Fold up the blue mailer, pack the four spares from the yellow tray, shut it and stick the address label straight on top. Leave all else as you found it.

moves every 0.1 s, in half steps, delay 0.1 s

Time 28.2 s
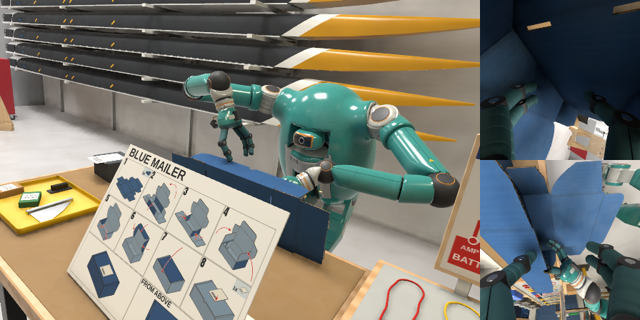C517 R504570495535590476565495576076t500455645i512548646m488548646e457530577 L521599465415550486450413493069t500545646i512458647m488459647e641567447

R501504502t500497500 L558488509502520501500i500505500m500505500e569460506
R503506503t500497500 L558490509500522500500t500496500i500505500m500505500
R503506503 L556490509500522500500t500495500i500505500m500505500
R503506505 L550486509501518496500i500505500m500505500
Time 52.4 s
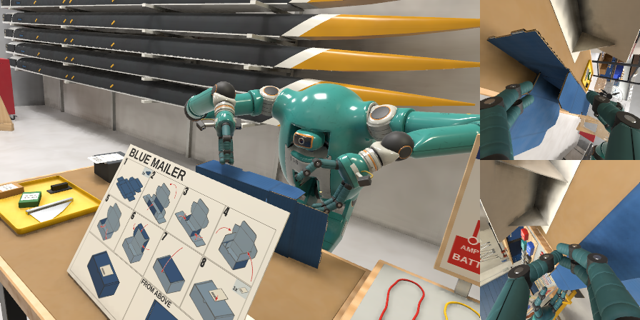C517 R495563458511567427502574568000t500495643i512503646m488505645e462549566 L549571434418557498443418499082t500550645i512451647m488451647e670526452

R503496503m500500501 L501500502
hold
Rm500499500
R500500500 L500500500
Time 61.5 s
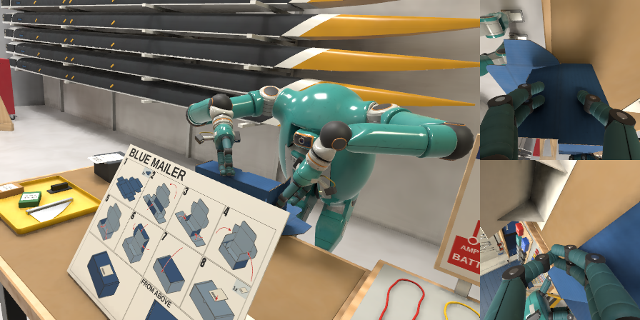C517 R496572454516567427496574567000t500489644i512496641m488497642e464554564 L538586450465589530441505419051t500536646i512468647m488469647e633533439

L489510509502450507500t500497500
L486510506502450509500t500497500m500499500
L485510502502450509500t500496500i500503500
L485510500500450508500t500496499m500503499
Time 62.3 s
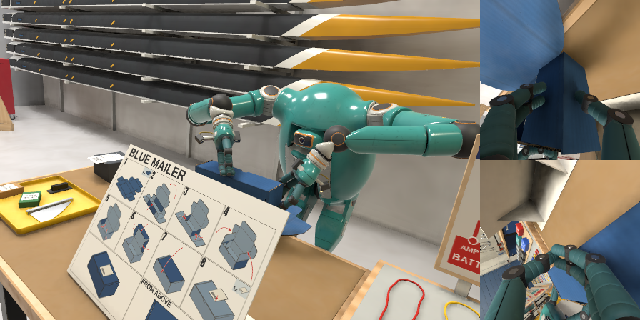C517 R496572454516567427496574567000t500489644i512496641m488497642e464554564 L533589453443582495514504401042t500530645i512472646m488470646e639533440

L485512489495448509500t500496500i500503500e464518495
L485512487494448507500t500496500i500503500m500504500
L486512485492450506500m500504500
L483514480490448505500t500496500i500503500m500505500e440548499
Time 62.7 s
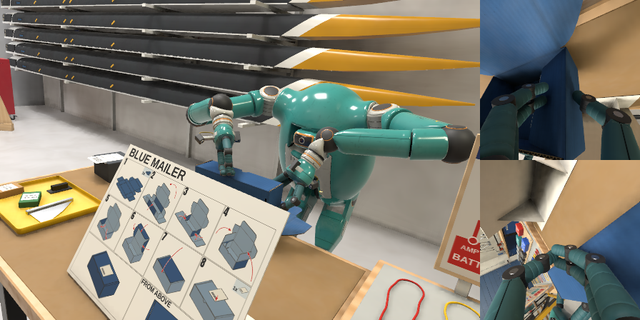C517 R496572454516567427496574567000t500489644i512496641m488497642e464554564 L531590452443578474545503411036t500527645i512475646m488472646e633536439

L480516477490450505500t500495499i500504499m500507499e437584508
L480518475490454505500t500494499i500505499m500507499e442610518
L481518473493462504500t500493498i500505499m500507499e451604525
L485514473494476500500t500492498i500504499e468564517
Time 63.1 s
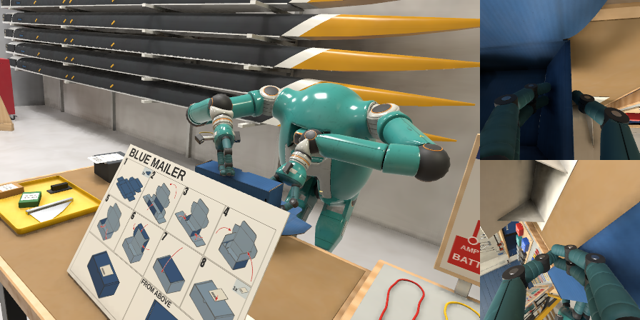C517 R496572454516566427496574567000t500489644i512496641m488497642e464554564 L528593448454573449575501434029t500525645i512480645m488477645e619557442

L488510471496488499500t500491498i500504500m500506500
L492506477t500491498i500504500m500506500
Rm500509504 L496504484t500491498i500505499m500507499
L500502487t500490497m500508498
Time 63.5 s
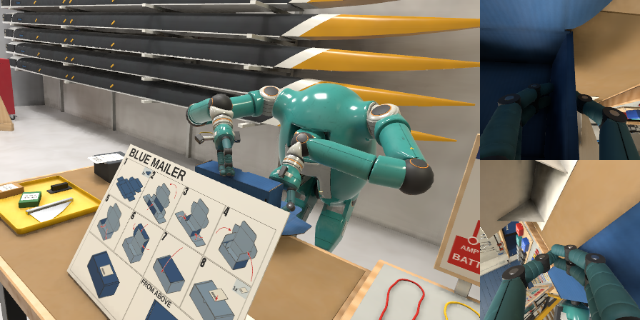C517 R496572454516567427496574567000t500489644i512496641m488497642e464554564 L526594445458572445580500440023t500521644i512483645m488479645e617559443

L500504487t500489497i500506498m500510498
L500504485t500489497i500507498m500511497
Lt500488497i500508498m500512497
L502504486t500487496i500509497m500513496
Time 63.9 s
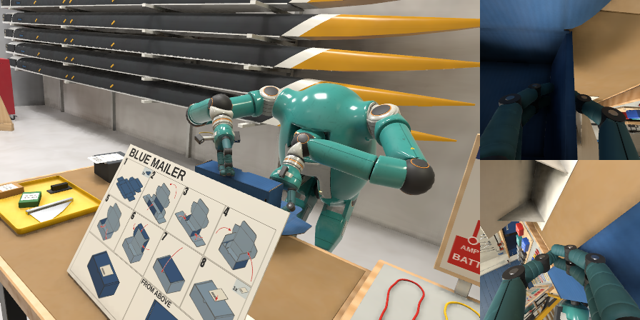C517 R496572454516566427496574567000t500489644i512496641m488497642e464554564 L527594445458572445580501440020t500519644i512484645m488479646e618559443

L502504488
L501504490t500486495i500511496m500515496
hold
L502502492t500485494i500512495m500516495
L504502493
L504504493t500483493i500514495m500517494
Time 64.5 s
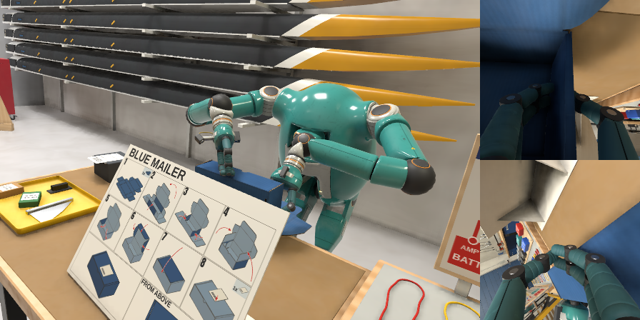C517 R496572454516566427496574567000t500489644i512496641m488497642e464554564 L527594445458572445580501440019t500518644i512484645m488480646e618559443

L504502495
Lt500482492i500515494m500519493
L504502495t500481492i500517493m500520493
hold
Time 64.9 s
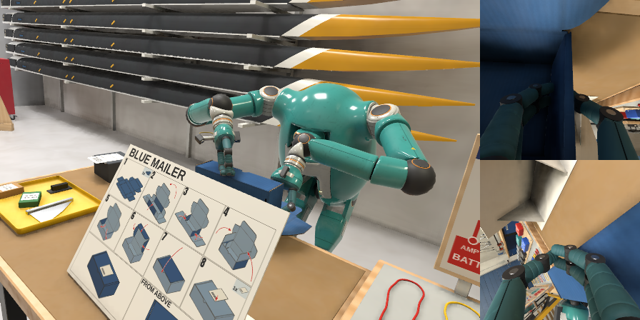C517 R496572454516567427496574567000t500489644i512496641m488497642e464554564 L527594445458572445580501440018t500518644i512485645m488480646e619560443

Lt500479491i500518493m500521493
Lt500479490i500518492m500519492
Lt500478490i500518493m500518493
Lt500478489i500517492
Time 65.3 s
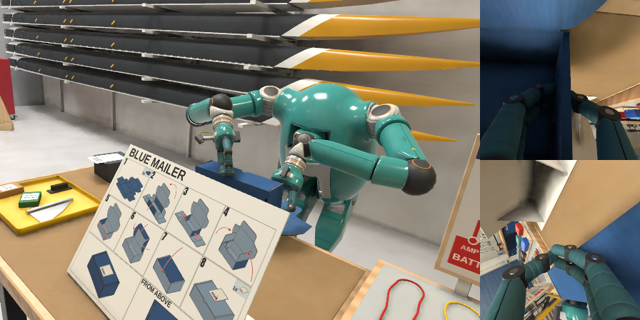C517 R496572454516567427496574567000t500489644i512496641m488497642e463554564 L528594444459572444580500440004t500513643i512492643m488492643e619560443

Lt500478489i500515493m500511496
Lt500477488i500517492m500512495
R503532497 Lt500476488m500513495
R501510498 Lt500475487i500518491m500514494
R496482501 Lt500474486i500519490
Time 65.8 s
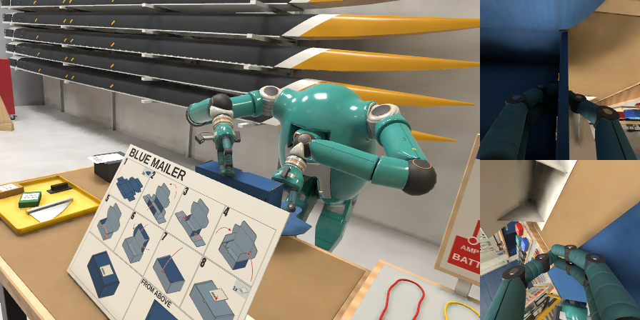C517 R496572454516567428496574567000t500489644i512496641m488498643e463553564 L528594444458572444580500440003t500513644i512492644m488492644e619560443

R479460506501502498500
R461444513499500496500t500506498i500501500m500499499 Lt500477487i500518490m500513494
R430448523504500495500t500519491i500487494m500488494 L500502500t500482491i500514493m500509496
R405456530506500493500t500495502i500503501m500500501 Lt500483492i500514494m500508497
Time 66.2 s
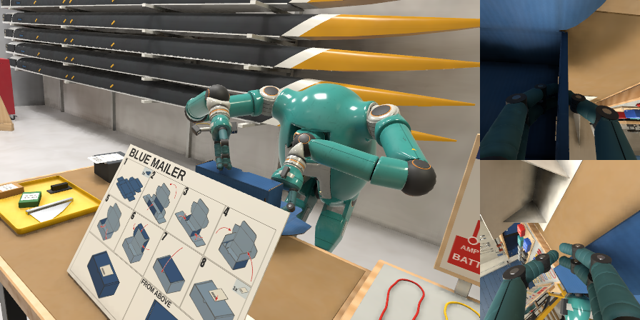C517 R490563457518568429498573569000t500492643i512506645m488504645e461548567 L528594444458572444580500440003t500512644i512492644m488492644e619560443

R392458532506500493500t500494503i500504502m500502502
R395462531507498496500t500494503 Li500514493
R411470525513486504500i500501502
R432482517519470512500t500501501i500499501 L501502498502500499500
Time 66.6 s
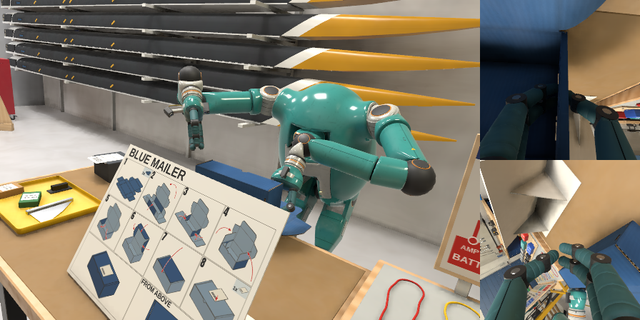C517 R468554464521571433499569573000t500489645i512507646m488504646e459541571 L528594444459572444580500440004t500512644i512492644m488491644e619560443

R460492507521464519500 L495498490516500488500
R481502501521464521500t500502500 L489494482530500478500
R490508497520460525500t500504500i500498500 L485492479537500474500i500515493
R492510498521456527500t500510495i500492496m500492497 L485494479540500472500
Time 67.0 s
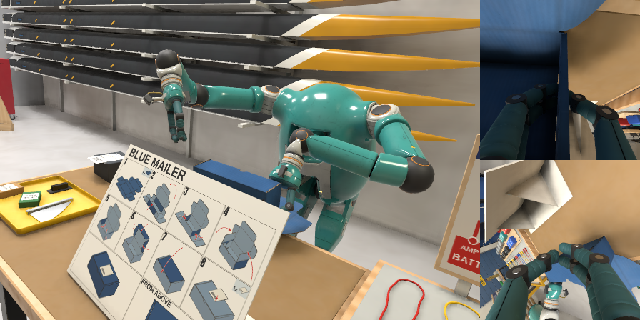C517 R461553466527583452471555578000t500491645i512506647m488505646e464532559 L526593442467583455580500440004t500512644i512492644m488491644e614556443

R495508496523452528500t500520488i500483491m500483491 L485498479538500472500
R497510495525452528500t500527481i500476486m500476486 L485502479538500472500i500515492
R497512495524450530500t500520487i500483491m500482490 L485506479537500474500m500508497
R497510495523454528500t500513493i500490495m500489495 L487510479537500474500i500516492
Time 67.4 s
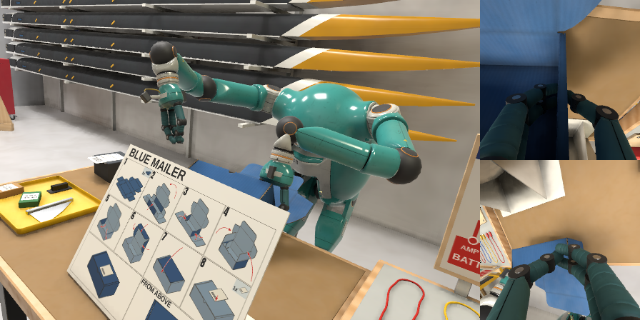C517 R460555466522595477435532569000t500499641i512500644m488499644e475523543 L523593438486597482580500440004t500512644i512491645m488492644e603551445

R497504497515472519500t500505497i500496498m500495498 L485518479535500475500t500480490i500518491m500510496
R498502499506490508500t500499500i500501500m500499500 L482528476530500478500t500483491i500515492m500508497
Rt500494502i500504502m500503501 L484544478527500481500t500482491i500516492m500509497
Rm500503501 L488560484522500484500t500477488i500519490m500513495
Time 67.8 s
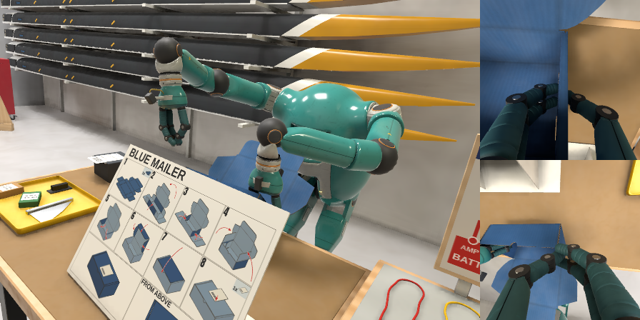C517 R459555466515598489421519558000t500497642i512501645m488500645e481519537 L520596434502600504580501440003t500512644i512492644m488491644e591548449

Rm500503501 L497560489514498488500t500475485i500520489m500516492
Rt500497501 L500550492507498492500i500520490m500517491
Ri500501500 L499530496501500496500t500474486i500521490m500519491
Lt500475486m500519491
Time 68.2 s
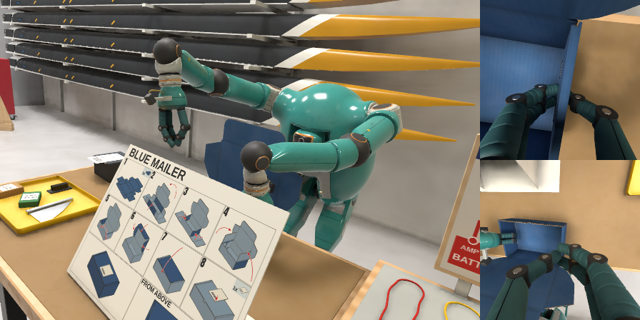C517 R459556466515598489421519558000t500493643i512504646m488502646e481519537 L519607432512598518580501441002t500511643i512493643m488490645e578549457

Rt500508496i500493497m500494497
Rt500519489i500484492m500485492
Rt500525484i500479488m500480488 L503512497
Rt500517490i500486492m500486492 Lt500475486i500518492m500520490
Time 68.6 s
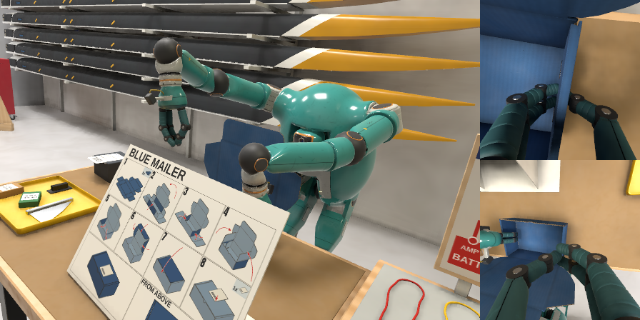C517 R459556466515598489421519558000t500496642i512501645m488501645e481519537 L519607433512598517580501440001t500510643i512493643m488491645e577548458

Rt500509495i500492496m500492496
R499502498t500502499i500498499m500497499
Rt500496502i500503501m500502501
Rt500494502i500504501m500504501
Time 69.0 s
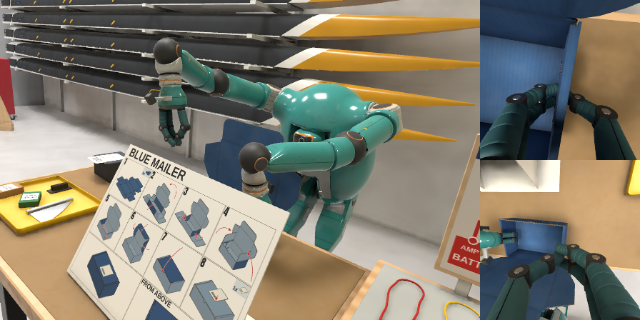C517 R459556466515598489421519558000t500497641i512501645m488501645e481520537 L519607433512598517580501440002t500511643i512492644m488490646e577548458

Rm500503501
Rt500495501
R504508499 Lt500478488i500517493m500518491
R520528502500504500500t500500501i500499500m500499500 Lt500484492i500512495m500514493
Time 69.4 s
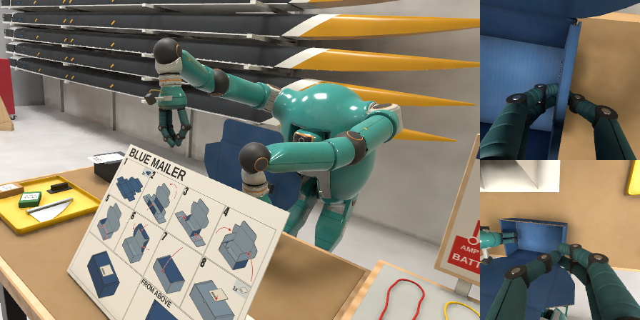C517 R459556466515598489421519558000t500492643i512504646m488504646e481520537 L518607433512598517580501440003t500511643i512492644m488490646e577548458

R532546503500506500500t500508497i500494497m500494497 Lt500489495i500508497m500510495
R538552505501506498500t500511496i500492497m500492497 Lt500492497i500506498m500507497
R538550505501506498500t500507497i500494498m500494497 Lt500494498i500504499m500506498
R538550505498508499500t500501500i500499500m500499500 Lt500495499i500503500m500505499
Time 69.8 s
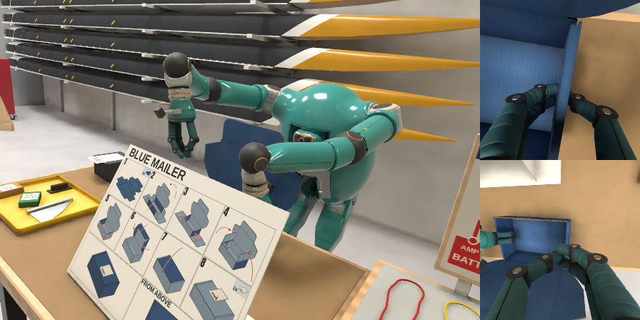C517 R466565467515598488423519561000t500495642i512502645m488502645e474527543 L519607432512598517580501440004t500511643i512491644m488489646e577548458

R538550505498508499500t500498502i500501501m500501501 Lt500496499m500504499
R538552505501506498500t500498501 Lt500497499
R538552505501506498500 Lt500498499i500502499m500503499
R538552505501506498500 Lt500499500i500501500m500501500
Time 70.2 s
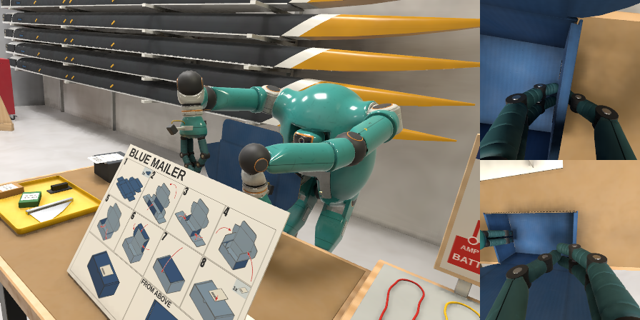C517 R475576468514598487427519565000t500493644i512503646m488503646e470535548 L519607432512598517580501440005t500512644i512491645m488488646e577549458

R530542505501506498500t500501499i500499499m500499499 Lt500501500i500499500m500499500
R518524503t500503499i500497499m500497499 Lt500502500i500497500m500497500
Lt500504500i500496500m500496500
Rt500500501i500499500m500499500 Lt500507500i500492500m500493500
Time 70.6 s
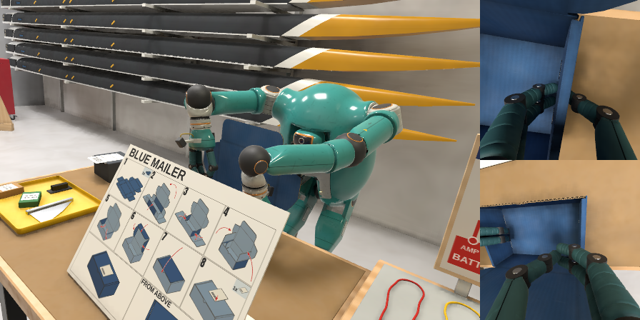C517 R480583469514598487429519568000t500493643i512502646m488502646e469541550 L519609432512598517580501440009t500514644i512488645m488486646e577549458

R498500499 L501488498t500509501i500490501m500491500
Rt500501500 L501458498t500508501i500491501
L498430499i500494501
L500422500
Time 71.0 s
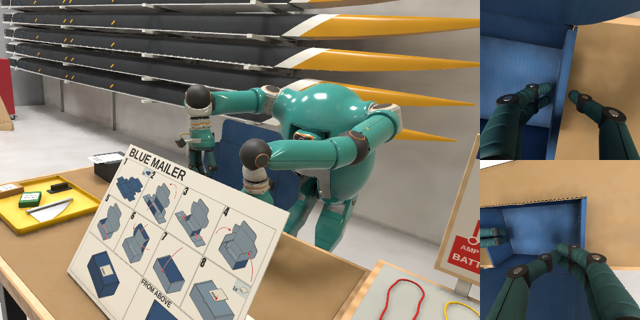C517 R480583469514598487429519568000t500493644i512503646m488502646e469541550 L519603432512598517580500440027t500523645i512479646m488478646e578547457

L495426503501502502500t500496501i500504501m500504501
L486438511505504510500t500496500i500504500
L477452520507508517500t500496500i500505500
L467464526510512524500t500495500i500505500m500506500
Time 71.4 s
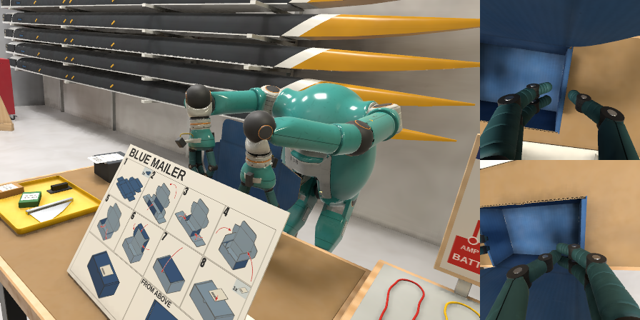C517 R480583469514598487429519568000t500493644i512503646m488502647e469541550 L517588434508598519579506439023t500521645i512480647m488480647e579540456

L467476526510512522500i500505500m500506499
L483490516507506512500t500496500i500505500m500506499
Lt500495500i500505500m500506500
L500502500t500495500i500505500
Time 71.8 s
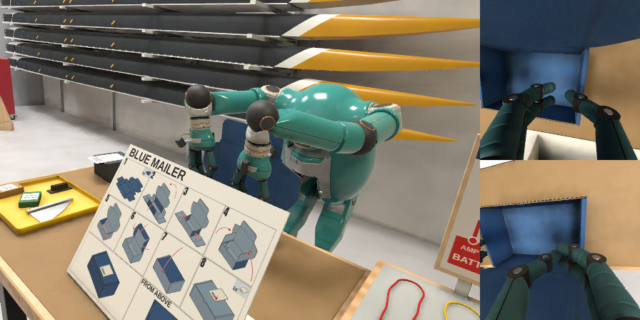C517 R480583469514598487429519568000t500493644i512503646m488502647e469541550 L512583438497597524573519434011t500515645i512487647m488487646e581540454

Lt500495500i500505500m500505500
Lt500495500i500505500m500506500
Lt500495500i500505500m500506500
L501500502t500495500i500505500m500505500
